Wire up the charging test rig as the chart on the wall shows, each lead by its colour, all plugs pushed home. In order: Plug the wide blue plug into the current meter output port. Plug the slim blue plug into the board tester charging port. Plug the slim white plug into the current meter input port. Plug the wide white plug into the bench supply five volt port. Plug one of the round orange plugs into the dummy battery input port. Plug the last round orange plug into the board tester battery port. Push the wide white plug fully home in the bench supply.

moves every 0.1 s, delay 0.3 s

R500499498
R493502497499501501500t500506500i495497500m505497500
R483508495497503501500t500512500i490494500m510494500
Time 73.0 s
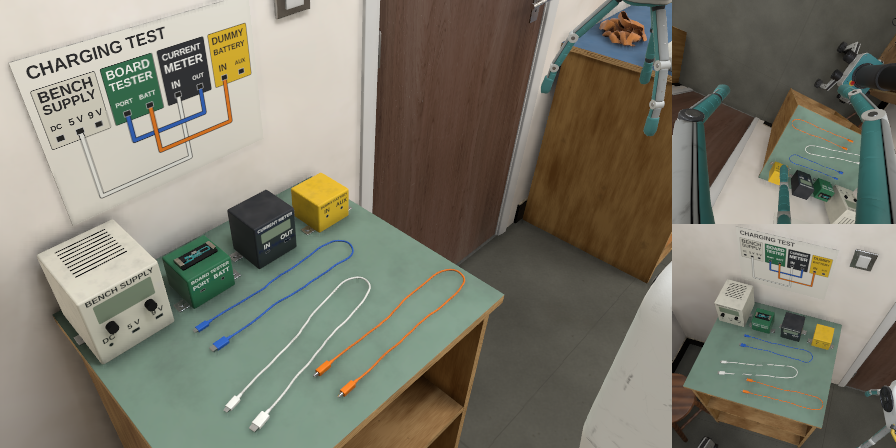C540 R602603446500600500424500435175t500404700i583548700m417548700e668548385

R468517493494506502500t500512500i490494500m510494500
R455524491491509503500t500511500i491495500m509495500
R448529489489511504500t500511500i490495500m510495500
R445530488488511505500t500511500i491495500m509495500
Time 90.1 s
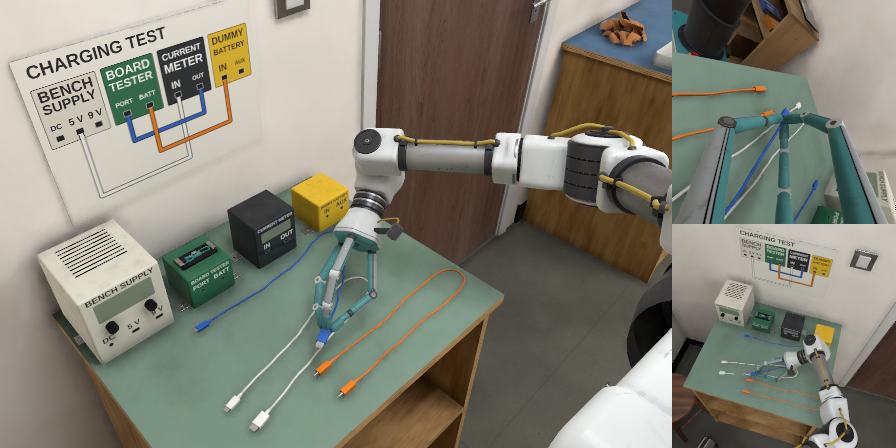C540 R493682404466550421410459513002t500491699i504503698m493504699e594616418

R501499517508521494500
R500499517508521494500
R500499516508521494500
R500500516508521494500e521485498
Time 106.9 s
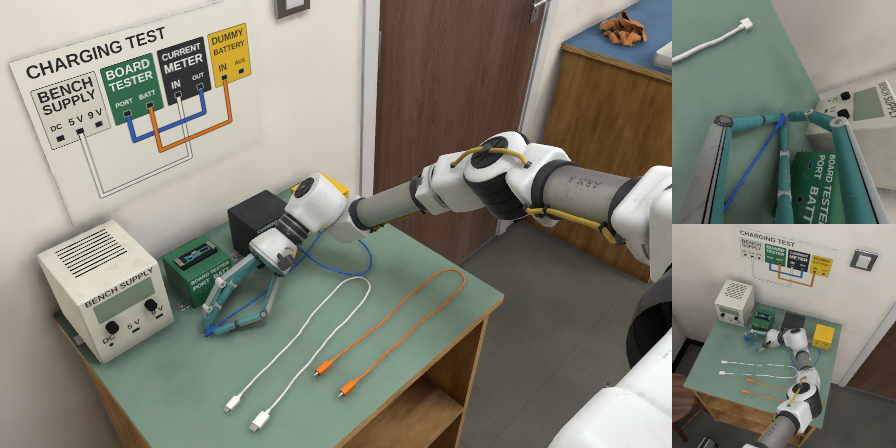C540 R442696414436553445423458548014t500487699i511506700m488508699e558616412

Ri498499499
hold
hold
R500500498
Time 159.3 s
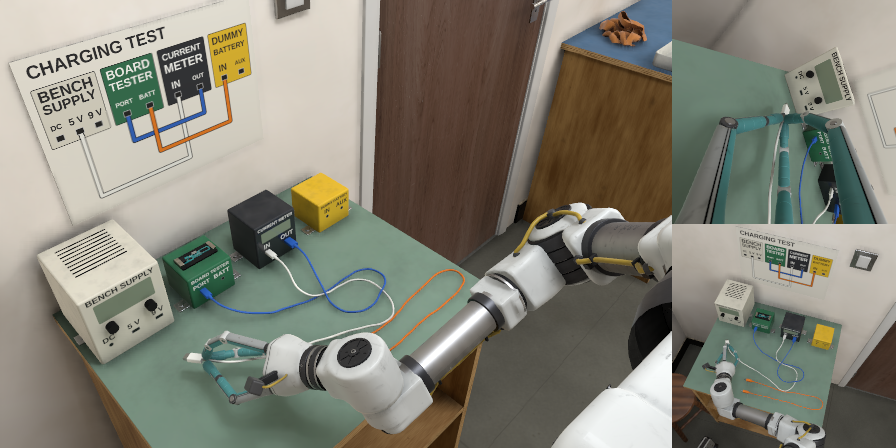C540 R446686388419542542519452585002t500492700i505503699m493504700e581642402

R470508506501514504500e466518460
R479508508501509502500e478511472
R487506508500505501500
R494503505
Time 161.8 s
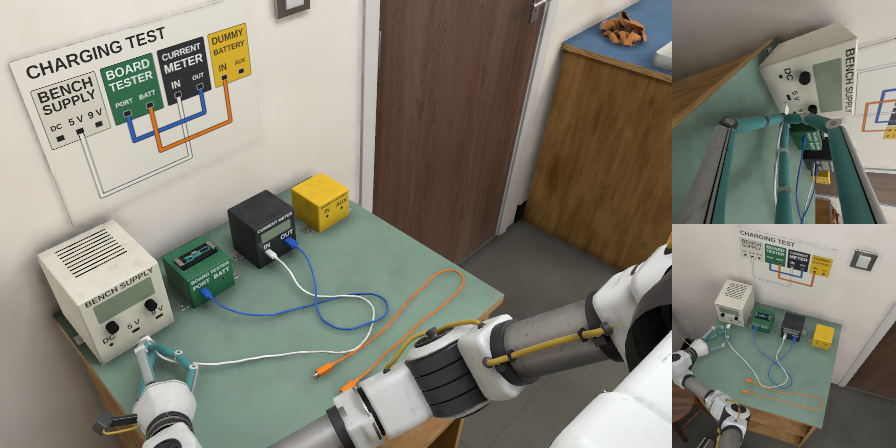C540 R423690395462531587555432548003t500492700i505503699m493504700e535654359

R497499503
R498499502
R498498501
hold
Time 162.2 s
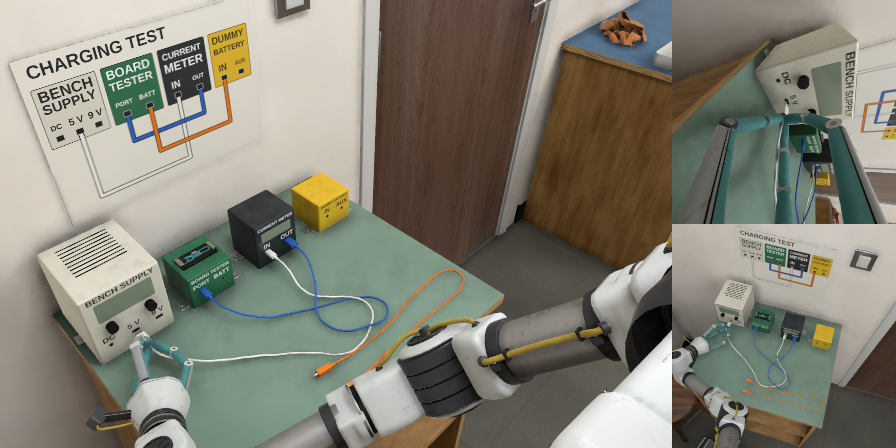C540 R420690397463530588556432547003t500492700i505503699m493504700e532652358

R499499500
hold
hold
R499499500500499500500
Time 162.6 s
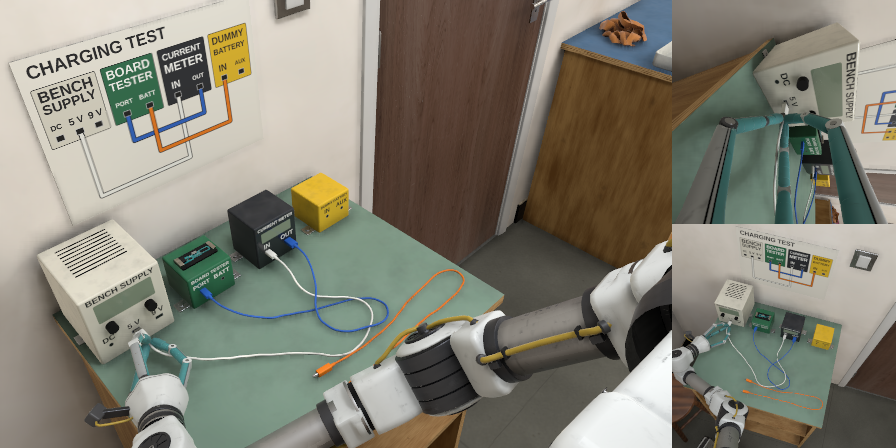C540 R419690398463530588556432547002t500492700i505503699m493504700e532651359

R499499501500497500500
R499499502501494500500
R500499504501492500500i500499500
R500499504500491500500
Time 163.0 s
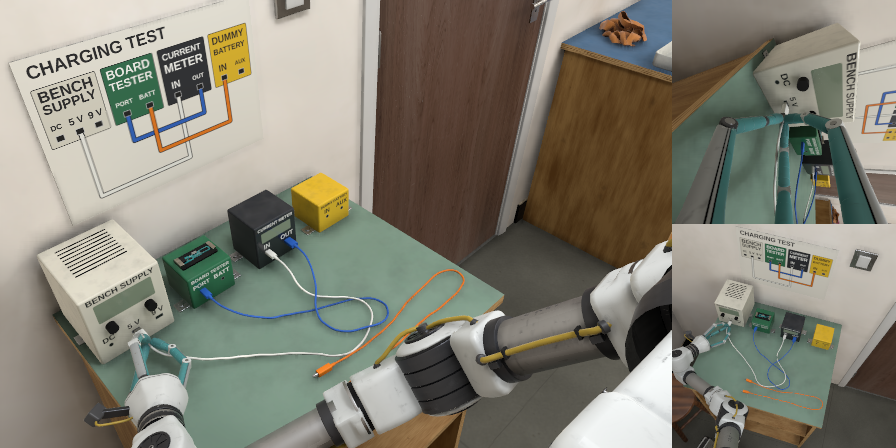C540 R419690398462530588556432547002t500492700i505503699m493504700e532651359

R500499504500491500500
R499499503500493500500m502499499
hold
hold
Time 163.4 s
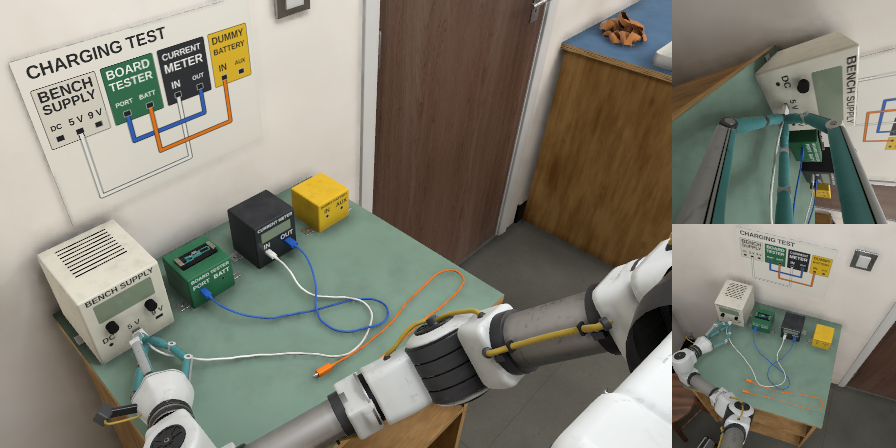C540 R419690399455530584552432552002t500492699i505503699m493504700e536652364

hold
hold
R499499502500497500500
R498499503500495500500
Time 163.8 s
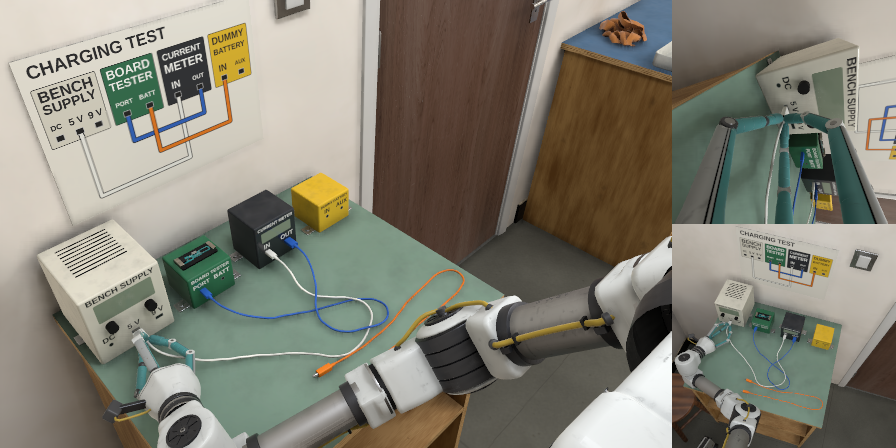C540 R418690399450530581549432555003t500492699i505503699m492505700e539653367

R497498505
R495498506
R494498506501499500500
R494499507
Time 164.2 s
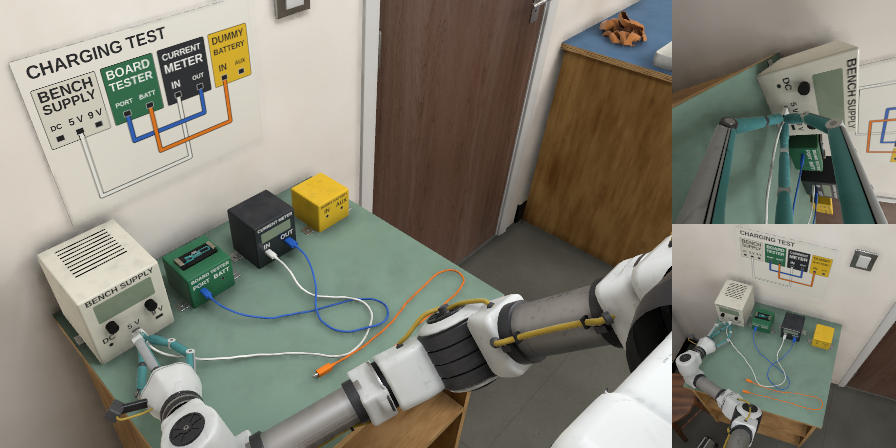C540 R418690400448530580547432556003t500492699i505503699m493505700e540653369

hold
hold
R496498506
hold
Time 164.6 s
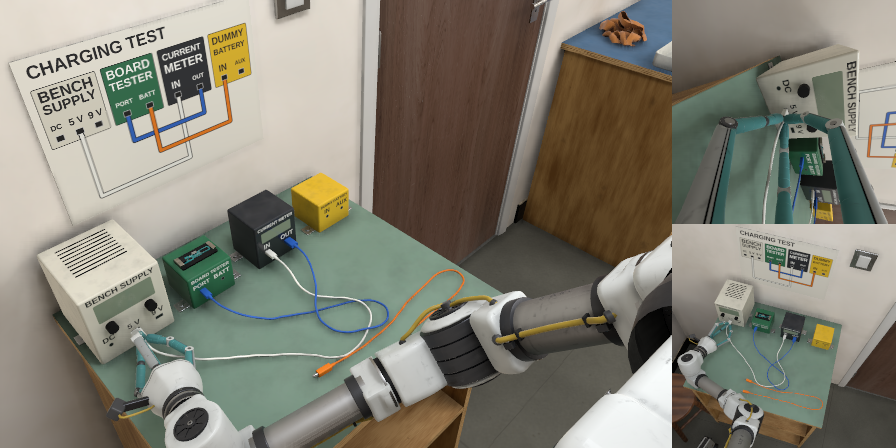C540 R417690400446530579546432557003t500492699i505503699m492505700e541653370

hold
hold
R499498501
R500498500t500498500i504502500m499500499
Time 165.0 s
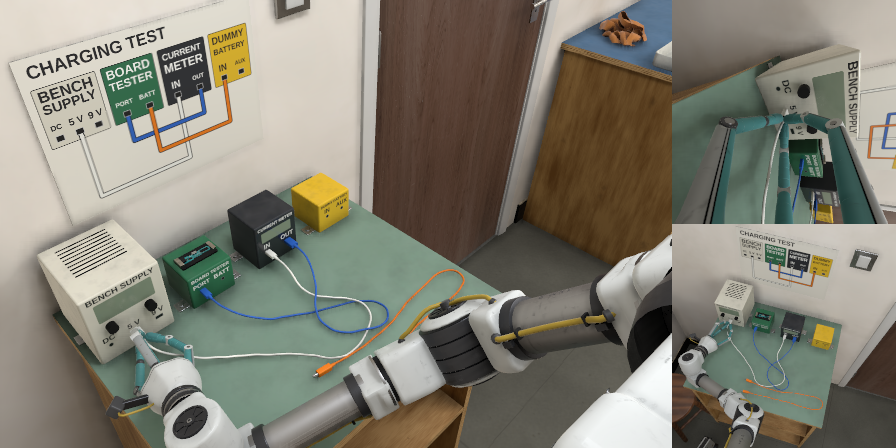C540 R417690401446530579545432557003t500492699i505503699m492505700e540652370

R501498499t500492501i509505501m494504500
R502498498t500488501i513507501m490506500
R503499496t500488500m491505500
R505498493t500494500i505503500e502500502
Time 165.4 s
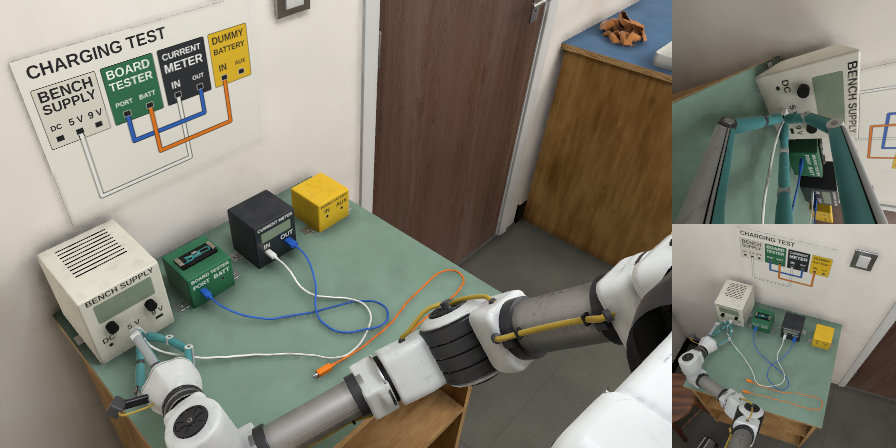C540 R417690401446530579545432557005t500491699i507504699m492505699e541652370

R508496489e505502503
R511494487e508503504
R512492488499496500500t500501500
R511490491498491499500
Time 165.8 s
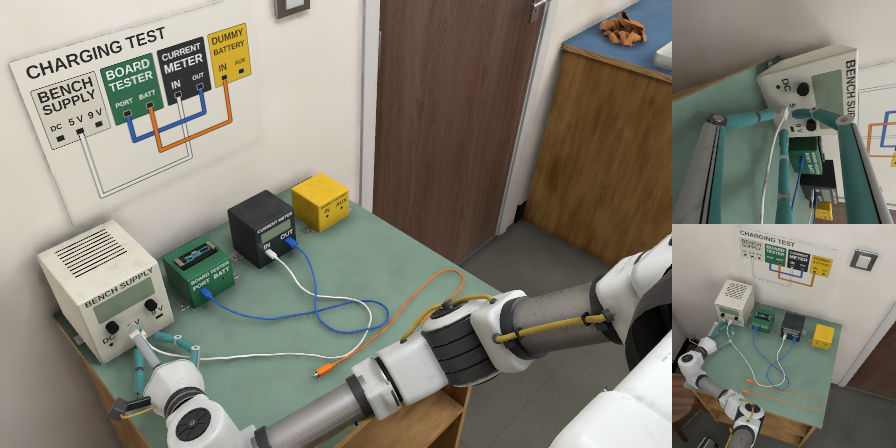C540 R418689400446530579546432557030t500478700i518510700m482510699e541653370

R511486492497485498500
R513483492496481497500
R518481493496479497500e543487543
R523483495496478497500e548483545
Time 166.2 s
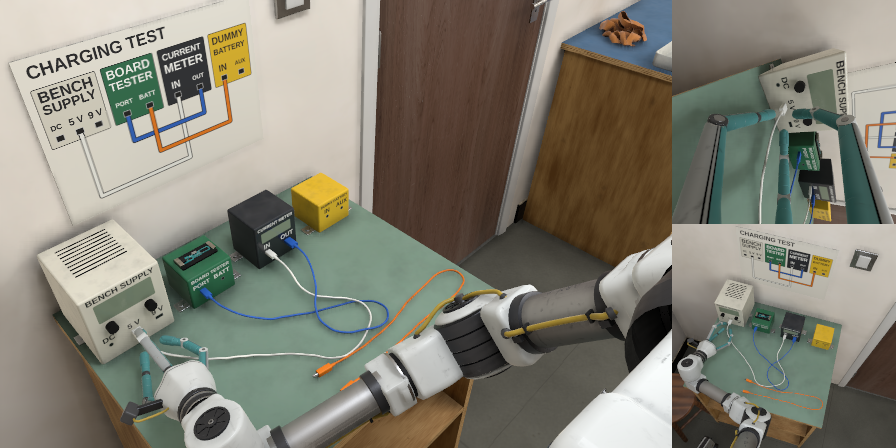C540 R422687396441531574541432561030t500478700i518511700m481511699e546654374

R531487497495477497500e556479546
R539491499495477496500e564475544
R548494503495477497500e571470541
R554496505495478497500e576465537
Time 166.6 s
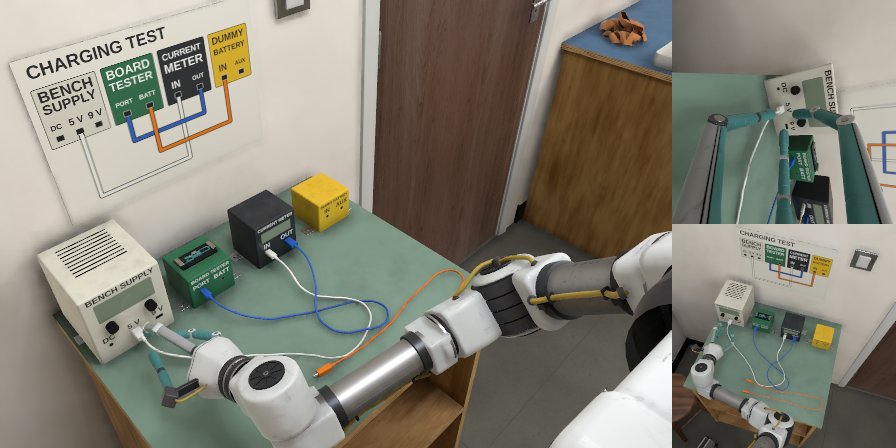C540 R428681393425537555521435573030t500479700i518511700m481511699e561650388

R558498506495478497500e578460531
R559499506495477496500e577456524
R559499507495477496500e573453518
R558500507495477497500e567451512
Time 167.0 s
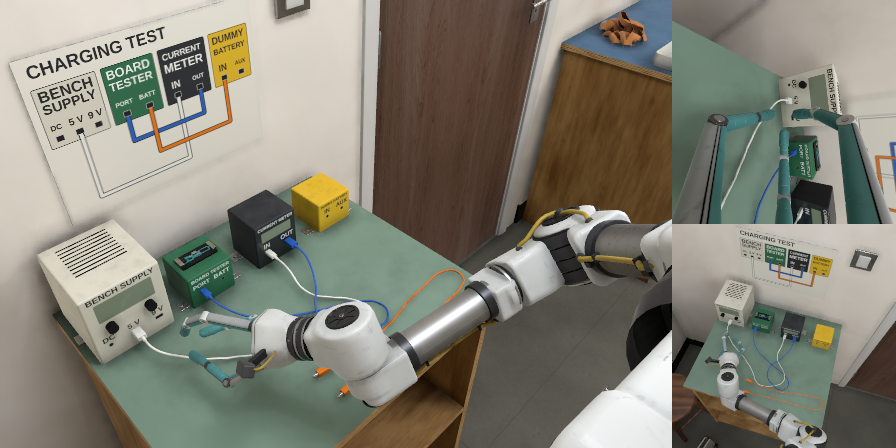C540 R444680393415543530497439579030t500479700i518511700m481511699e585641404

R558500508495477497500e560450508
R558500508495477497500
R557500508495477496500
R557500508495477496500
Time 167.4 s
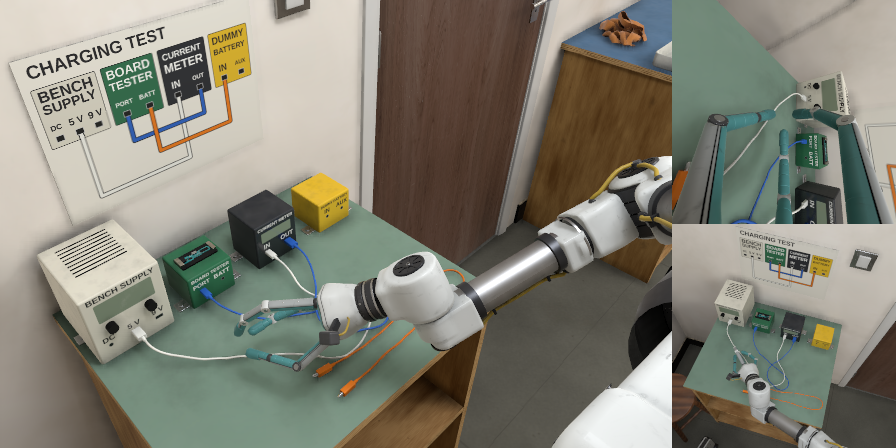C540 R465680394412548504473444578030t500479700i518511700m481511699e611625412

R556500509495477496500
R555503509495477496500
R547511507495477496500
R535520504495478496500
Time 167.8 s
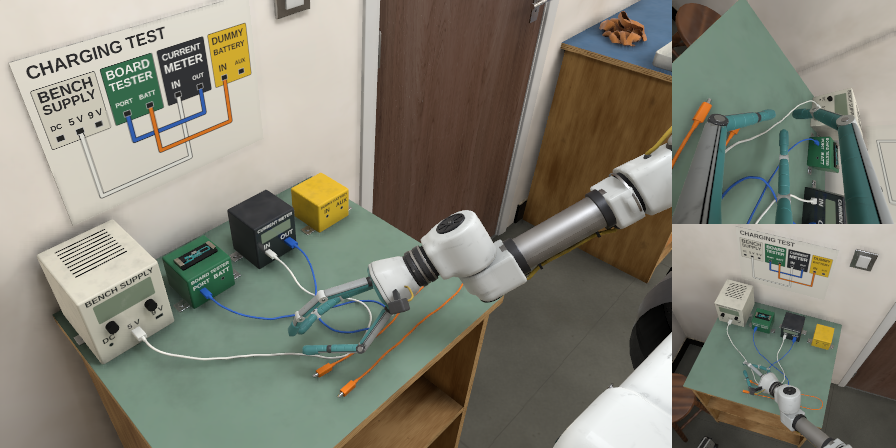C540 R486681395417551477450450570030t500479700i518511700m481511699e627607414

R513526501497484497500
R494526498
R488518497
R491509497
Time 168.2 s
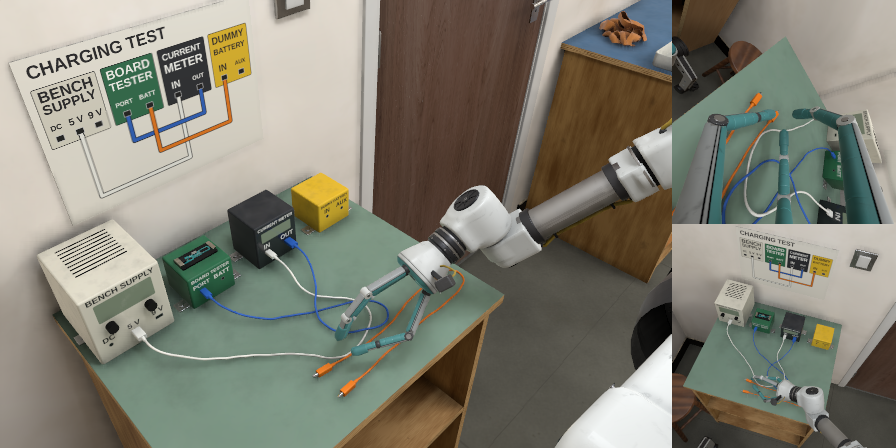C540 R503685397428552453431456557030t500479700i518511700m481511699e629598415

hold
hold
hold
R493503496t500503500i498499500m502499500
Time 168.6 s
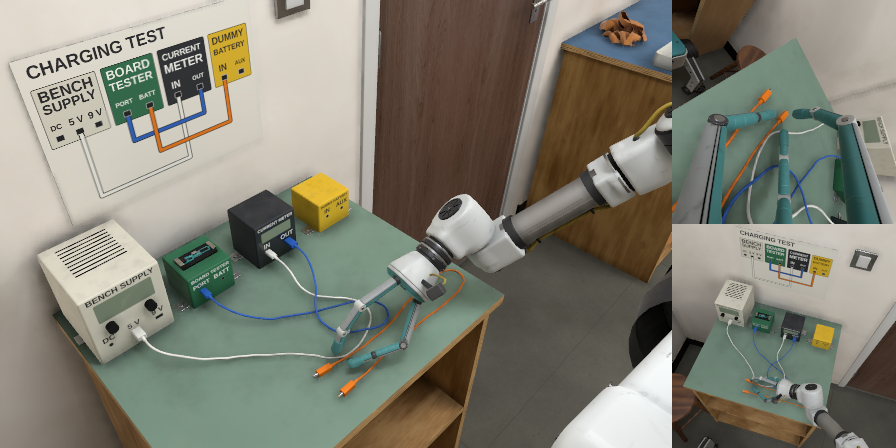C540 R500691396431552449428457554030t500479700i518511700m481511699e622601417

R486507494500500499500t500506498i494496498m506497498
R483509493t500502500i498499500m502499500
R485508494
R490507495
R494506496
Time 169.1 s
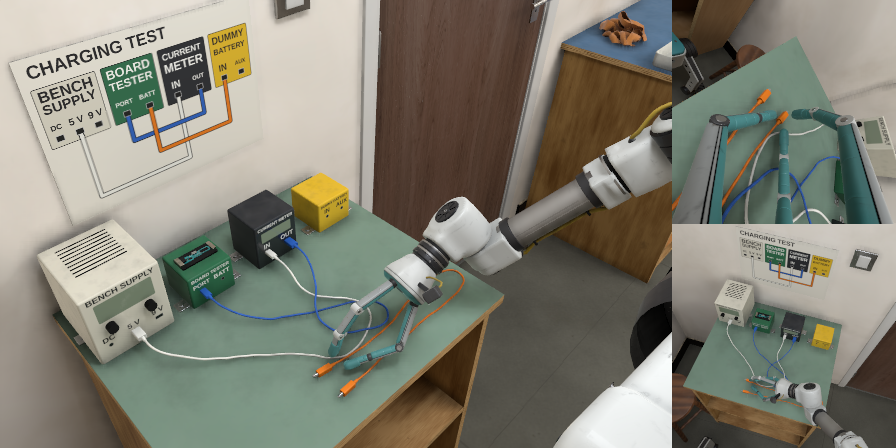C540 R498693395431552449428457554024t500482699i516509699m484509699e620603417

hold
hold
Rt500499500m496499501
Rm495499502
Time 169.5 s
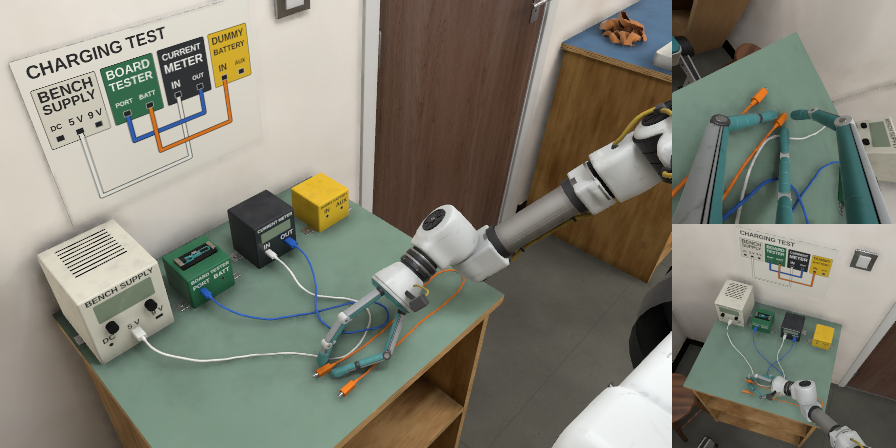C540 R493696394432552449427457554023t500481700i516509700m486510699e616605418

hold
Rm494499502
R501501500t500498500m493499502
R503501502
R506501506m492499502
R509501509m491498501
R510501511
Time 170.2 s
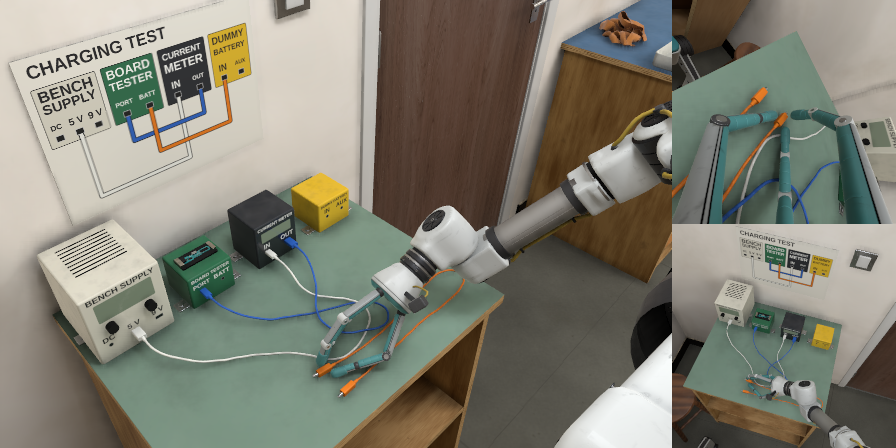C540 R493696394431552449428457554022t500482699i516509700m487510699e616605418

R510501511m490498501
R508500508
R505498504t500499501m489498502
R501496499m489497502
